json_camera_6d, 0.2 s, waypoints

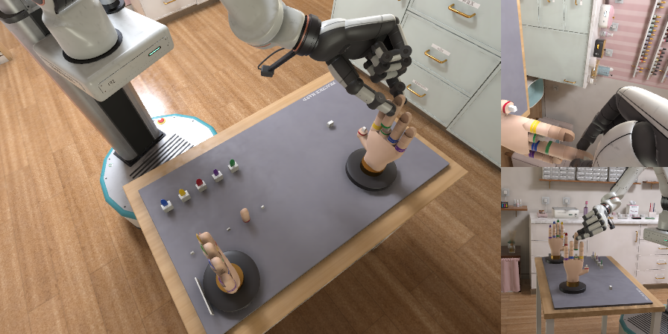R 270 -126 518, 63 78 3, 75 -61 26, 3, tips 21 49 176, 23 83 178, 9 64 89, -15 61 80, -31 59 73. Base. Camera 1373, -8 -52 -85
{"arm": {"position": [0.270, -0.126, 0.518], "rotation": [-0.222, 0.137, 0.965, 0.748, -0.611, 0.259], "gripper": 0.003, "thumb": [0.021, 0.049, 0.176], "index": [0.023, 0.083, 0.178], "middle": [0.009, 0.064, 0.089], "ring": [-0.015, 0.061, 0.080], "little": [-0.031, 0.059, 0.073]}, "base": [0.000, 0.000, 0.000]}

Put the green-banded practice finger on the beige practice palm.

{"arm": {"position": [0.271, -0.123, 0.525], "rotation": [-0.220, 0.138, 0.966, 0.745, -0.615, 0.258], "gripper": 0.000, "thumb": [0.024, 0.068, 0.170], "index": [0.025, 0.066, 0.172], "middle": [0.009, 0.064, 0.089], "ring": [-0.015, 0.062, 0.079], "little": [-0.030, 0.058, 0.073]}, "base": [0.000, 0.000, 0.000]}
